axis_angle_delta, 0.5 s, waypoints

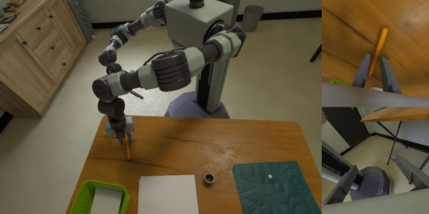R 351 -84 722, -37 86 -36, 93 33 -15, 104. L 619 153 762, 11 12 -99, -91 42 -5, 28. Camera 640 561 1450, -30 -53 -79, -78 61 -12

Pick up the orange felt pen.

right position: 0.0 0.0 0.0; rotation: -0.95 -0.13 -0.28 0.1
left position: 0.0 0.1 -1.4; rotation: -0.24 -0.86 0.45 0.3
